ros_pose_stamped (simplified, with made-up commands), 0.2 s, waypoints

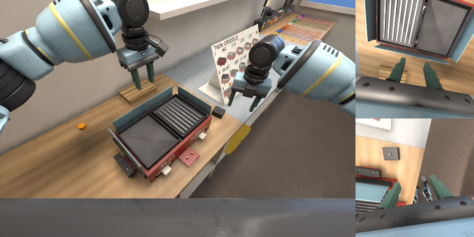R 531 -244 155, 0 0 -100, -38 -93 1, 69. L 545 112 252, 1 1 -100, -72 69 0, 44. Base. Head 0 50. Camera 137 0 548, 64 0 -77, 0 -100 0
right_pose: {position: {x: 0.5308, y: -0.2439, z: 0.1551}, orientation: {x: 0.981, y: -0.193, z: -0.002, w: 0.003}}
right_gripper: {position: 0.0695}
left_pose: {position: {x: 0.5448, y: 0.1123, z: 0.2520}, orientation: {x: -0.391, y: 0.920, z: 0.003, w: 0.005}}
left_gripper: {position: 0.0437}
base: {forward: 0.0000, left: 0.0000, turn_left: 0.000}
head: {pan: 0.001, tilt: 0.876}

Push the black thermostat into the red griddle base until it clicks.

right_pose: {position: {x: 0.5707, y: -0.2240, z: 0.1231}, orientation: {x: 0.972, y: -0.235, z: 0.001, w: -0.003}}
left_pose: {position: {x: 0.5448, y: 0.1123, z: 0.2518}, orientation: {x: -0.391, y: 0.920, z: 0.003, w: 0.004}}
base: {forward: -0.0001, left: 0.0000, turn_left: 0.000}
head: {pan: -0.001, tilt: 0.876}
